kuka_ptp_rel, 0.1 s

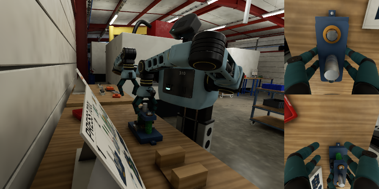R joints 95 73 -67 144 114 -105 -87, 281 -218 1059, -1 0 -100, -95 32 1, 57, tips 18 -36 131, 19 37 131, -19 37 131, -19 -37 131. L joints 111 10 -98 115 -73 78 84, 297 -44 993, 0 0 -100, 95 -31 0, 53, tips 19 35 131, 19 -35 131, -19 -35 131, -19 35 131. Torso joints 685. Base. Camera 758 480 1220, -63 -75 -19, -77 63 5

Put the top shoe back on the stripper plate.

R: PTP_REL {A1 -0.02, A2 -0.02, A3 -0.02, A4 -0.07, A5 -0.03, A6 -0.01, A7 -0.05}
R: GRIP(57.6)
L: PTP_REL {A1 -0.02, A2 0.00, A3 -0.01, A4 -0.07, A5 0.01, A6 0.01, A7 -0.07}
L: GRIP(48.0)
L: SET_thumb({thumb_x 0.0, thumb_y 8.1, thumb_z 1.0})
L: SET_index({index_x 0.0, index_y -12.1, index_z 2.0})
L: SET_middle({middle_x 0.0, middle_y -12.1, middle_z 2.0})
L: SET_ring({ring_x 0.0, ring_y 12.1, ring_z 2.0})
